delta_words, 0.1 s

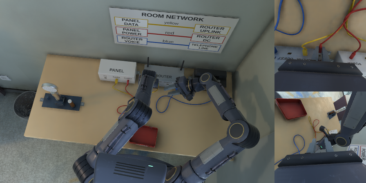R 145 1231 516, -77 63 6, -55 -72 42, 29. L 49 1418 622, 2 98 17, -99 0 11, 11. Base. Camera 1471, -1 92 39, 100 1 0

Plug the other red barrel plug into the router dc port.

R right 0 tipaway 0 L up 1 away 6 close 10 B500500500
